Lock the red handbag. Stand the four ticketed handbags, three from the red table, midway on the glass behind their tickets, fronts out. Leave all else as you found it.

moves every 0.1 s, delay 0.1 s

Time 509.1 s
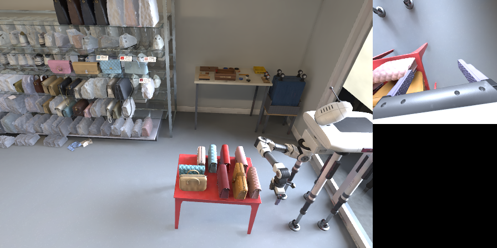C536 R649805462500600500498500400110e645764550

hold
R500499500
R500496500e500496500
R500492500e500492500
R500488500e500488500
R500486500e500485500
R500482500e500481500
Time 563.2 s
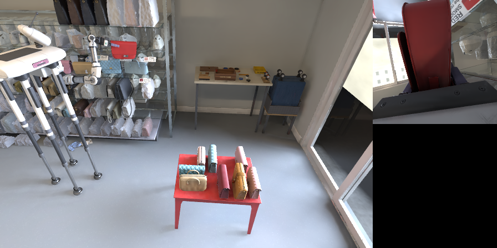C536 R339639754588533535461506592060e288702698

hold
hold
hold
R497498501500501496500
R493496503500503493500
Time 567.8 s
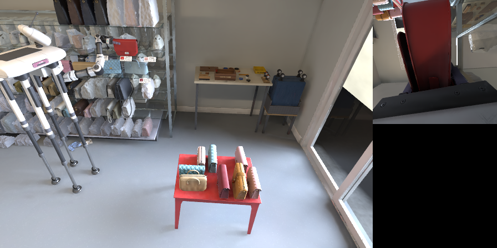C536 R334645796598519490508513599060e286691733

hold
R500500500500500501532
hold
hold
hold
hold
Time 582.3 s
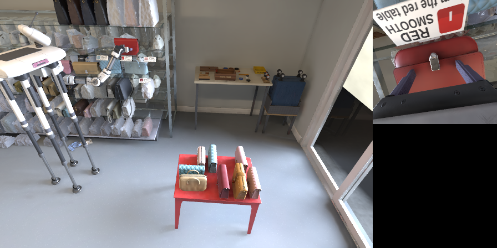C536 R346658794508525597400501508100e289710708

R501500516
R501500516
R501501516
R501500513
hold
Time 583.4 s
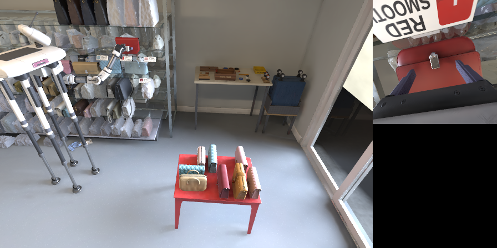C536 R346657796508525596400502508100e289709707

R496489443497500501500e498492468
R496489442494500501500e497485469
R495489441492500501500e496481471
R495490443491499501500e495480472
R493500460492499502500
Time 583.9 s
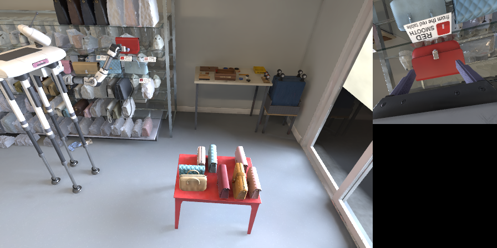C536 R344652767508533594400501508100e287702692

R491509481493498501500
R491516502496498501500
R493514512
R497509512500499500500
hold
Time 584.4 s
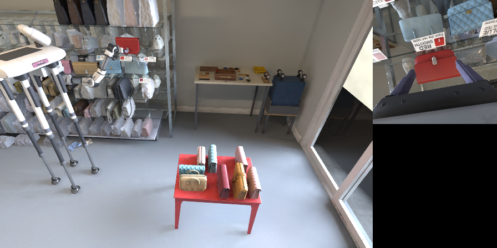C536 R340657762505541591400500506100e286705690

hold
hold
B499501499
B495505495
R499500500 B489512489
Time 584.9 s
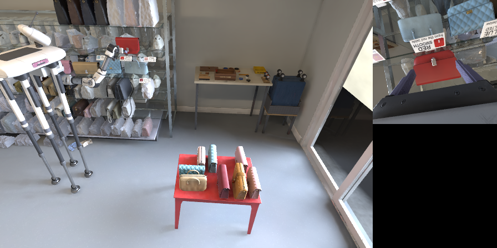C536 R340657762506541591400500506100e286705689

B483519483
R498498499500500500500 B477525478
R499499499 B472530473
B468535469
B464539465
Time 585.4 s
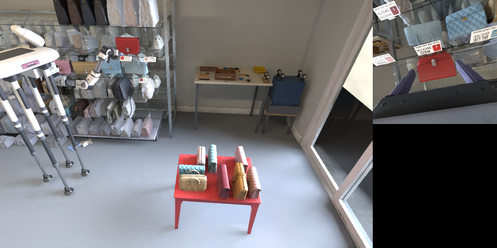C536 R332657742513541590401500514100e272705674

B461542463
B460544460
B459546459
B459547458
B459546459
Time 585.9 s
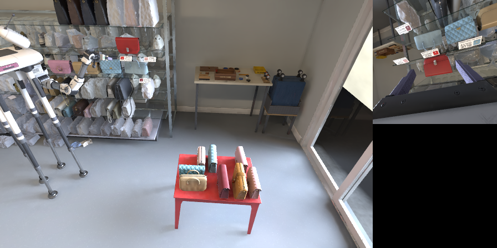C536 R313657710525541588404500527100e245705651

B460544461
B462541463
B465538466
B469534470
B474529474
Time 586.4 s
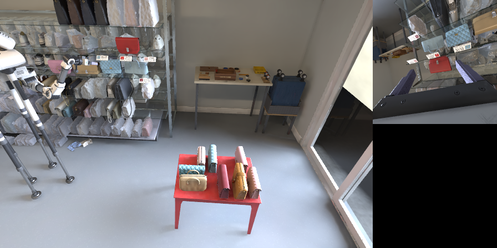C536 R293657683536541584408500539100e217705634

B479523479
B484517484
B490510491
hold
hold
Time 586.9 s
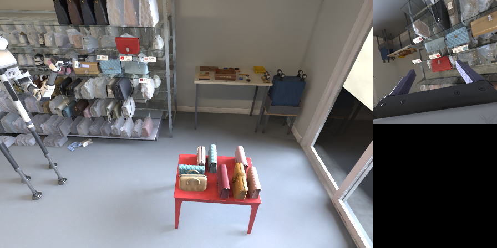C536 R284657674540541582410500544100e206705628

R502502502500500500510 B500500500
R501506509500499500500
R500512519
R502521532501498500500
R503528541501497500500
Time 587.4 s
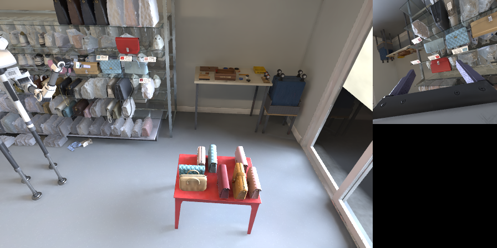C536 R285661681539540583410500543110e208710630

R502530545501496500500
R499530547501497500500e504527514
R498531547501497500500
R497532547501497499500
R495531547502496499500
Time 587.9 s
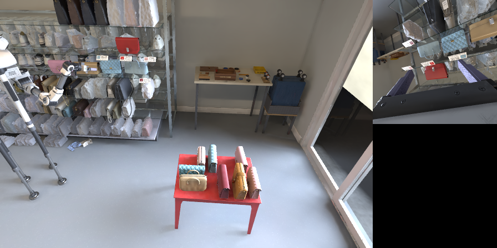C536 R285677704535539585407500537110e210724638

R493530548502496499500
R492529547503497499500e499526517
R491529548503497499500
R489527547503497499500
R487527548504496499500
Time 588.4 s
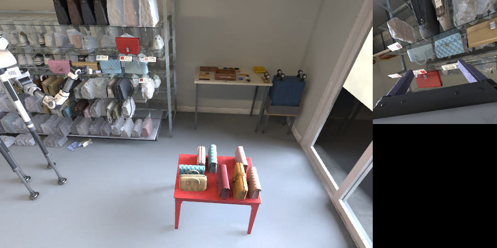C536 R281692728530534589405500532110e209738648

R486526548505496499500
R484525548506496499500e494526521
R482523549506496498500e492526520
R481521548507497498500e490526521
R479518547508497498500
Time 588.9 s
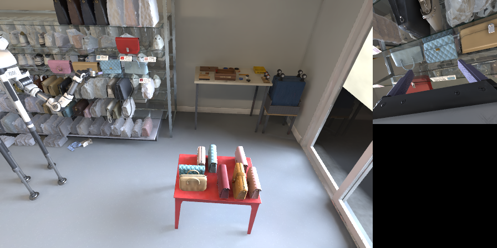C536 R273704753525524594403500526110e206752659

R480515542509497498500
R483511533508497498500
R488507523506498498500
R494503512
R498501504
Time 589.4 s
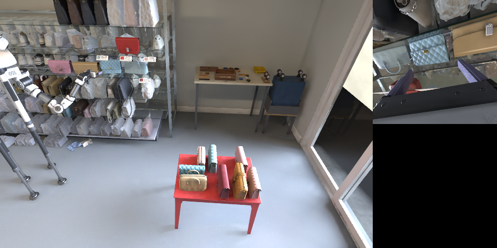C536 R266709768522512597402500522110e201761667

hold
hold
R502500511
R505500523
R507500536
R508499541e514486519
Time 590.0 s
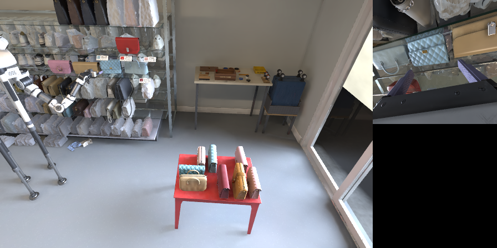C536 R267709773522513597402500522110e204758671

R508499545e515484522
R509499545e514484524
R508499542e511486525
R508499537e509487523
R506499529e507489519
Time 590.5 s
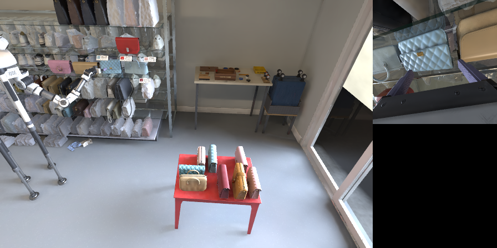C536 R271708795522513597402500522110e210751683

R505500523e505491515
R504500520e504492513
R505500520e504491513
R505500521
R505500520
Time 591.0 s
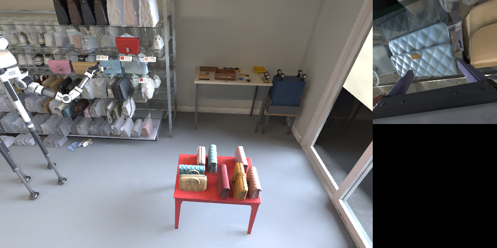C536 R274708807522512597402500522110e213746691

R504500519
R504500516
R503500510
hold
hold
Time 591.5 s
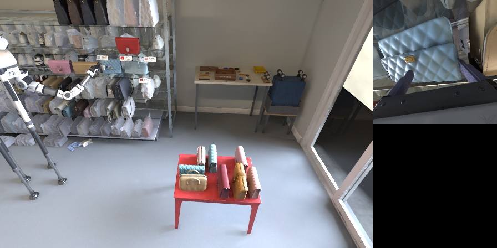C536 R276708815521512597402500522110e214743696

hold
R504500497500501500500
R508500493
R511500488
R511500485
R510500484500501500500
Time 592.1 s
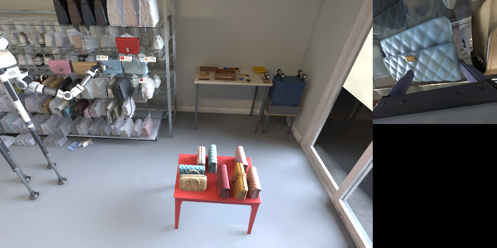C536 R278708812522512597402500522110e214743694

R510500484
R511500484500502500500
R512501483
R511501484500503500500e501501489
R512501484500503500500
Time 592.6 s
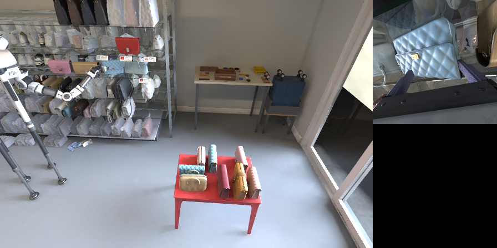C536 R283708803524512596403500524110e214744690

R512500484500504500500
R513500485500504500500
R513500486500504500500
R514501486500504500500
R515501486500505500500
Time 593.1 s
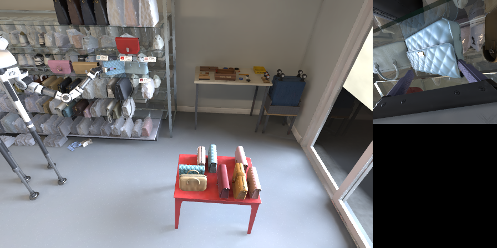C536 R289708796530512595405500530110e214744686

R514501487500505500500
R511500487500505500500
R507500488500506500500
R501501490500507500500
R495501492500507500500
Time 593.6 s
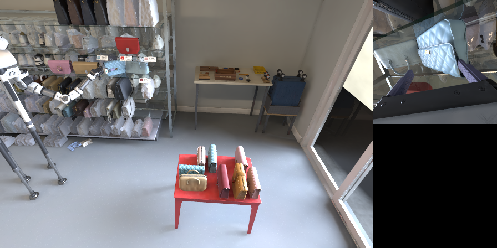C536 R294708789538512592408500538110e213746683

R491501495500508500500e494510492
R489500497500509500500
R487499501500510500500
R487500502500511500500
R487500503500512500500
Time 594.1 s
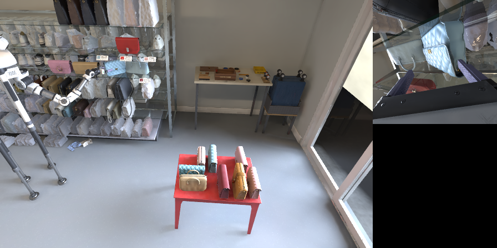C536 R289708787551512585414500552110e209752682

R488500502500512500500
R489499502500510500500
R491500501500508500500
R495500501
hold
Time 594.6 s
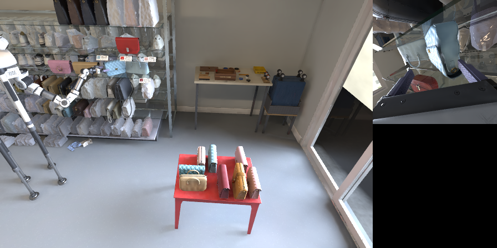C536 R283708788565512575425500566110e205758687

hold
hold
R496500504498504499500
R493498507497507499500
R489497511497509500500
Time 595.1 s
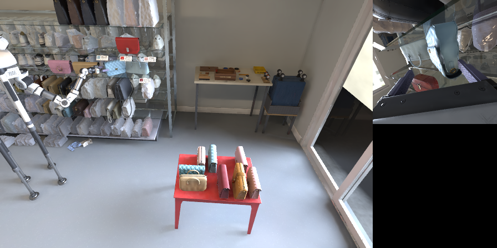C536 R282708789569513571428502569110e205758689

R489496510497511500500
R488496510496512500500
R490496510496511500490
R495496512496510500500
R502497515497509500500
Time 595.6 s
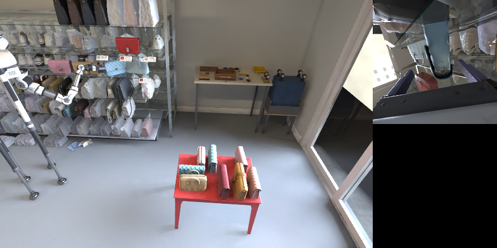C536 R277706795580518557442506581110e205756699

R511498516498506500500
R519499516e508484511
R523500515
R523500514
R521501514
